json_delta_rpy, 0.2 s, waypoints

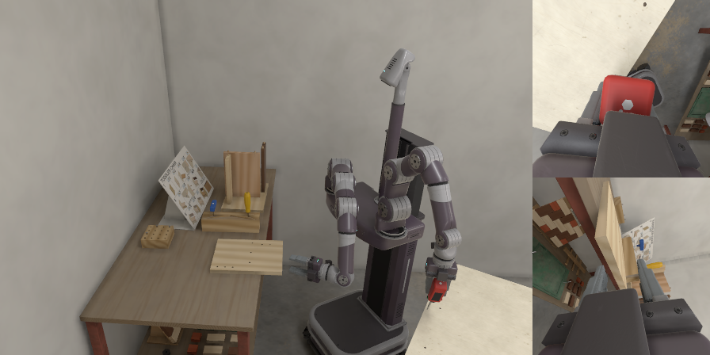R 427 42 790, 65 -76 -2, 0 -3 100, 50. L 90 481 874, 0 0 -100, 77 -64 0, 46. Base. Camera 1125 1264 1908, -38 -81 -45, -90 43 0

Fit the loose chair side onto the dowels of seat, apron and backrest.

{"right": {"position": {"x": 2.5, "y": 3.6, "z": -20.6}, "rotation": {"roll": -0.6, "pitch": 0.3, "yaw": 1.6}}, "left": {"position": {"x": 0.3, "y": 0.1, "z": 0.6}, "rotation": {"roll": 0.4, "pitch": -0.1, "yaw": 0.0}, "grip": 0.38}, "base": {"forward": 0.0, "left": -0.1, "turn_left": 0.0}}
